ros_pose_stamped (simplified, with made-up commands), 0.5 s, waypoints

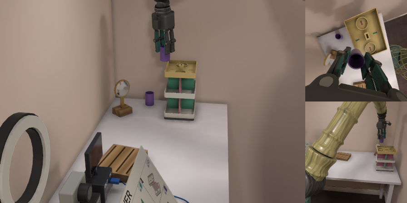R 811 -460 312, -4 -10 -99, -91 42 0, 40. Base. Camera 280 1058 765, 33 -86 -40, -93 -36 0
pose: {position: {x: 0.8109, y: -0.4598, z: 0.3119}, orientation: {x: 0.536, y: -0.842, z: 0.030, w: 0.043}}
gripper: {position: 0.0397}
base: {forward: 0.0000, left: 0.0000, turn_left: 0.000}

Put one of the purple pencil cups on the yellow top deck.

pose: {position: {x: 0.7443, y: -0.4663, z: 0.2992}, orientation: {x: 0.601, y: -0.798, z: 0.034, w: 0.041}}
gripper: {position: 0.0379}
